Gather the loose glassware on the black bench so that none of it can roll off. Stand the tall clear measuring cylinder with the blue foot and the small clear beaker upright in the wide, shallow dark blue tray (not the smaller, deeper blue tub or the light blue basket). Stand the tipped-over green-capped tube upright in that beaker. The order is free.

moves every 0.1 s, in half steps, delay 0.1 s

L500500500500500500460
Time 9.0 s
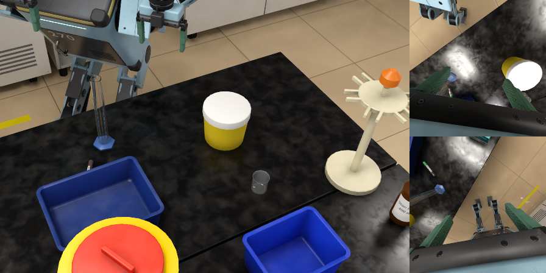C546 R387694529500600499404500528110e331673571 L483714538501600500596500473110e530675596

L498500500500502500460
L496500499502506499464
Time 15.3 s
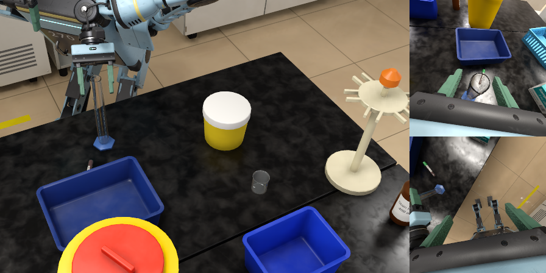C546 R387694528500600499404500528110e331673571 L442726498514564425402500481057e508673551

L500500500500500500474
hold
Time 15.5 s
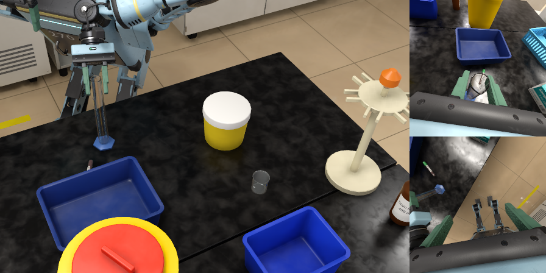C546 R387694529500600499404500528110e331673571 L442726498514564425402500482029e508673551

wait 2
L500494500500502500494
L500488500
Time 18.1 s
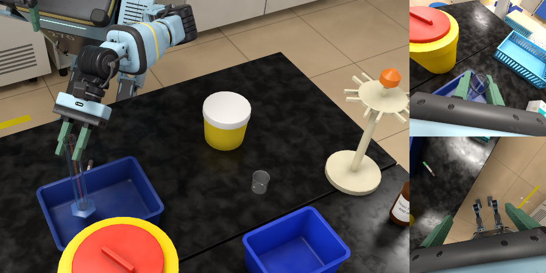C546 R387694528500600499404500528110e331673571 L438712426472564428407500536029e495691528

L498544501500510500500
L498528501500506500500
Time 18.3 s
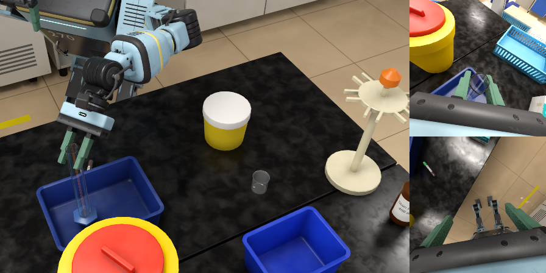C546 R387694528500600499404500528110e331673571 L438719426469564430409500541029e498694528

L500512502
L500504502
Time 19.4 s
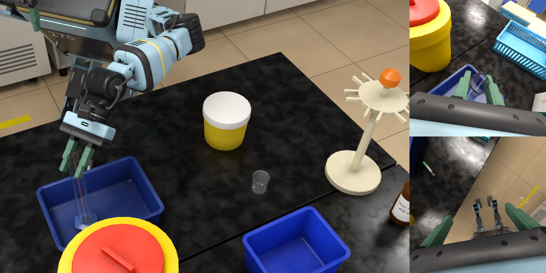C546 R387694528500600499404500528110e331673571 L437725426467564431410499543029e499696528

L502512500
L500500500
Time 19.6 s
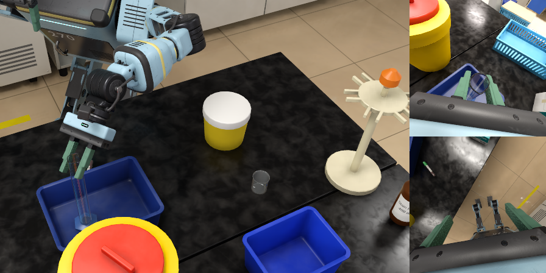C546 R387694529500600499404500528110e331673571 L437725426467564431410500543029e500696528

L500500498
hold
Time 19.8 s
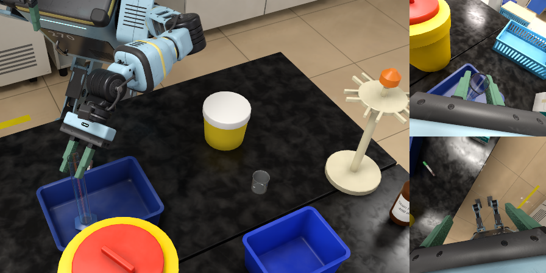C546 R387694529500600499404500528110e331673571 L437725426467564431410500543029e500696528

hold
hold
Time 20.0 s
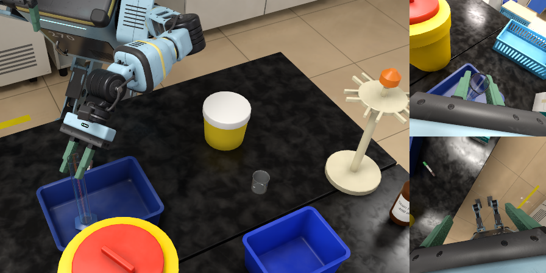C546 R387694528500600499404500528110e331673570 L437725426467564431410499543029e499696528

hold
L500500498500500500530
hold
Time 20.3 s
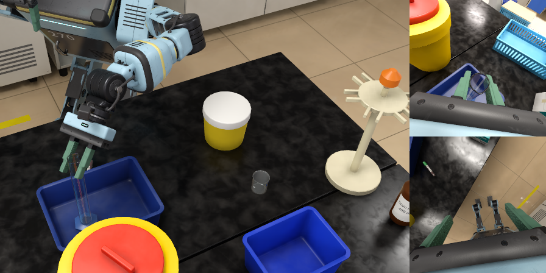C546 R387694529500600499404500528110e331673571 L437725426467564431410499543029e499696528

L500500500
hold
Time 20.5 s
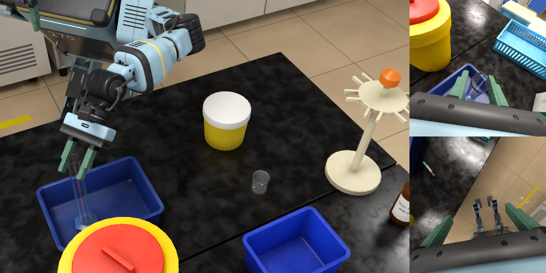C546 R387694529500600499404500528110e331673571 L437725426467564431410499543046e499696527

hold
hold
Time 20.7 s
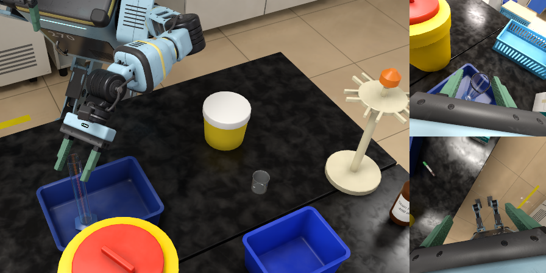C546 R387694529500600499404500528110e331673571 L437725426467564431410499543059e499696528

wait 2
L501492502
L502480507
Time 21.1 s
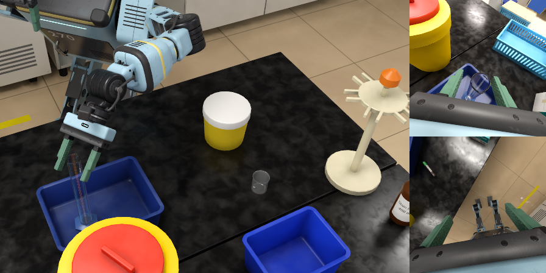C546 R387694529500600499404500528110e331673571 L437725426467564431410499543059e499696528

L505460512
L506446516
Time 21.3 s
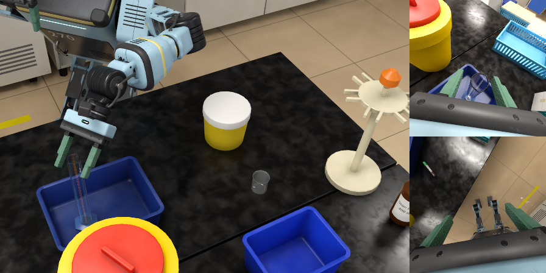C546 R387694528500600499404500528110e331673571 L438722427467564431410500543059e500696528

L506446524504498499500
L506458532507496496500
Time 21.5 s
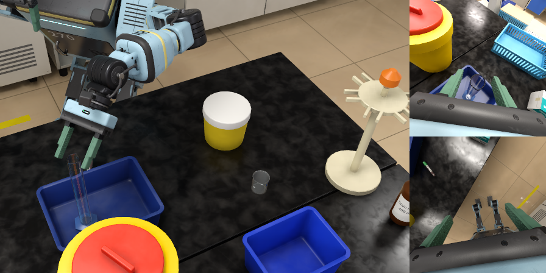C546 R387694529500600499404500528110e331673571 L439716429467564431410499543059e500694529

L502490544514494493500
L499526555520490493500
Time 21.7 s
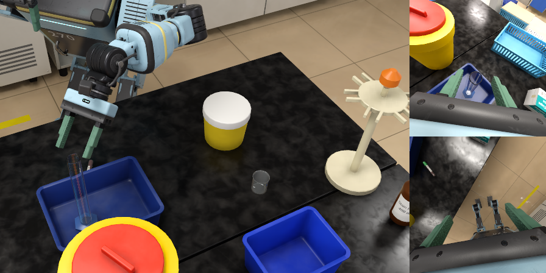C546 R387694529500600499404500528110e331673571 L439712433470567433409500541059e500691531

L495558563525486490500
L493578568530482489476
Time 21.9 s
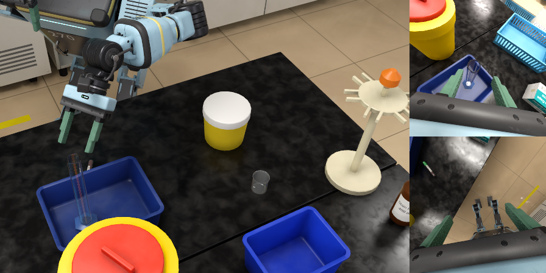C546 R387694529500600499404500528110e331673571 L439717440475574437407499537059e501689533

L492582572531482489500
L492584574533484492500
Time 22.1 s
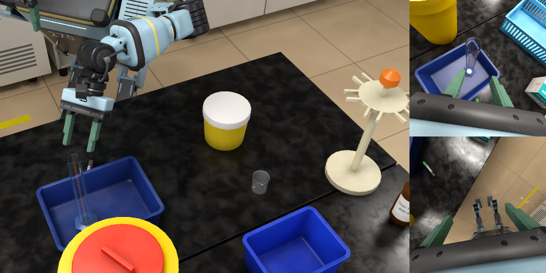C546 R387694529500600499404500528110e331673571 L438726448482581445405500530044e501688534

L490582574532484494500
L490582574532482494500
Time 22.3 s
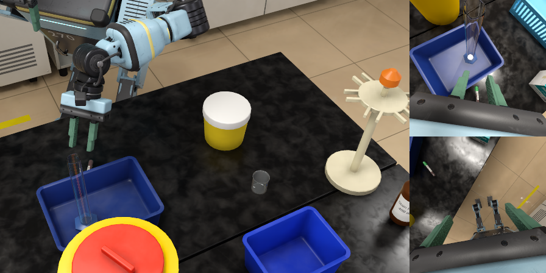C546 R387694529500600499404500528110e331673571 L438735456488588454403499524035e501687534

L491582572534482494500
L491584570534484494500
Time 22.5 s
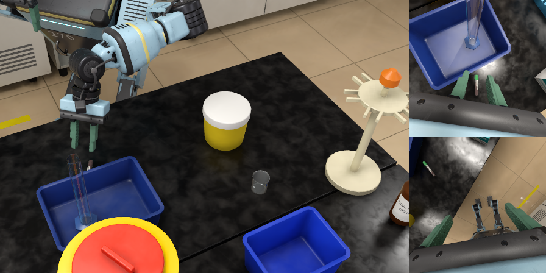C546 R387694529500600499404500528110e331673571 L437744464493593464401500517035e500687533

L492584558534484496500
L494584542533484498500e485540469
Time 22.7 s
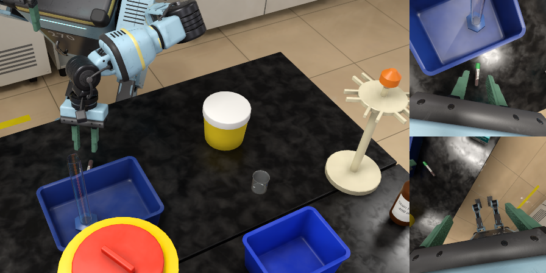C546 R387694529500600499404500528110e331673571 L436753471497597476401500511035e499689531

L497582522529484499500e484556463
L499574504525486500500
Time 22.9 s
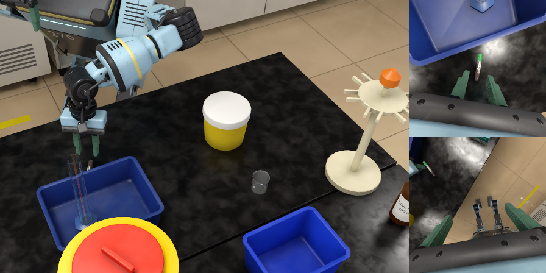C546 R387694529500600499404500528110e331673571 L435762475499599488400500504035e497693528

L499552498518490500500
L501530496510494500500
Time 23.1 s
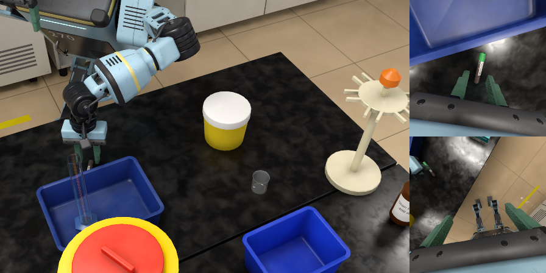C546 R387694528500600499404500528110e331673571 L435770475500600497400500499035e495698525

L500514498
L500504498
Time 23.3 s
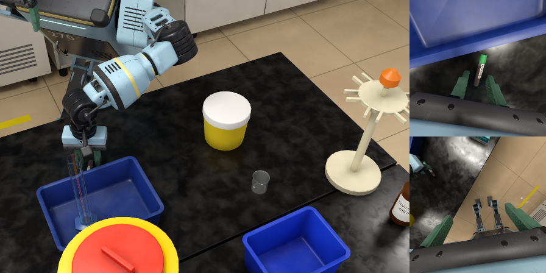C546 R387694529500600499404500528110e331673571 L435772475500600500400500497035e493700523

hold
hold
hold
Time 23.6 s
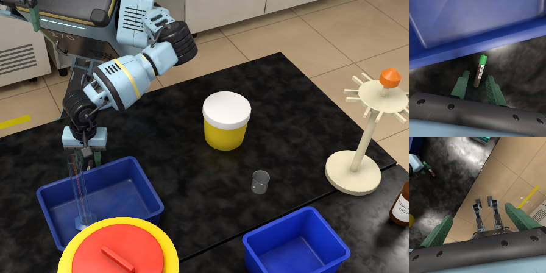C546 R387694529500600499404500528110e331673571 L435773475500600500400500497035e493701523

L499502496
L500504492e498514493
L499506489e498520491
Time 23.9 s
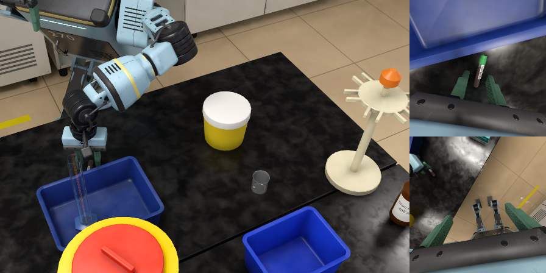C546 R387694529500600499404500528110e331673571 L435773474500600500400500497035e493701523

L500506490e498520491
L500506492
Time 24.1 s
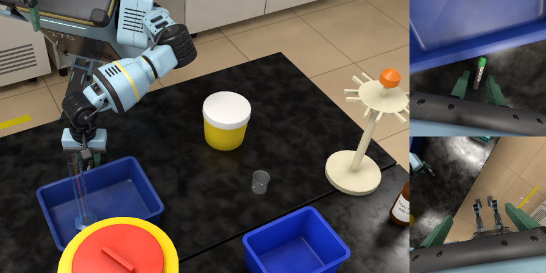C546 R387694529500600499404500528110e331673571 L435773473500600500400500497035e493703522

L500504490
L499504489
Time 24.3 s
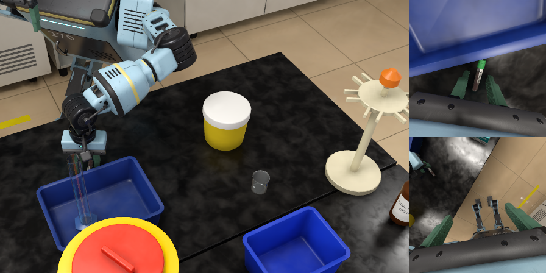C546 R387694528500600499404500528110e331673570 L435774472500600500400500497035e493705522

L498506491502500499500
L499506489
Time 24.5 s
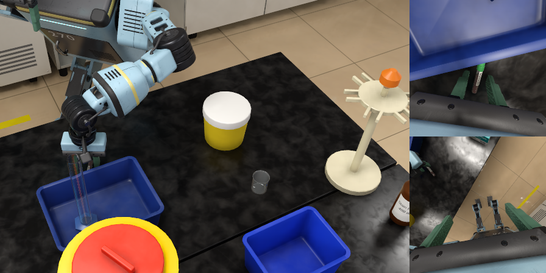C546 R387694529500600499404500528110e331673571 L435775471500600500400500498035e492705521

L500504490
L500504492
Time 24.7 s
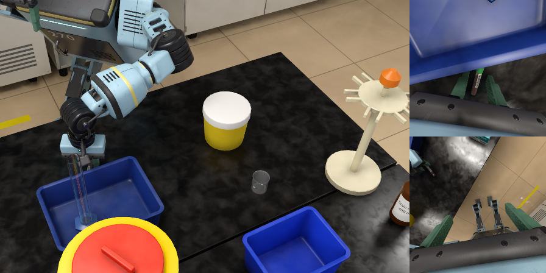C546 R387694529500600499404500528110e331673571 L435775470500600501400500498035e491706521

L498506491
L499506489
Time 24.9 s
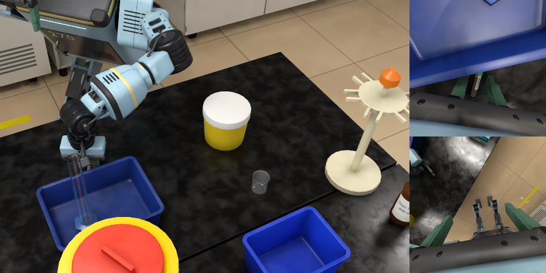C546 R387694529500600499404500528110e331673571 L435776469500600501400500498035e490706520

L499504489
L500506492
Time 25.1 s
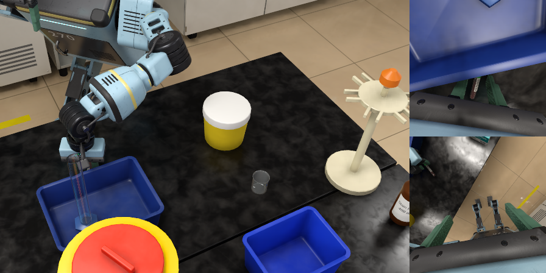C546 R387694529500600499404500528110e331673571 L434776468500600501400500498035e489707520

L501508496
L500510498
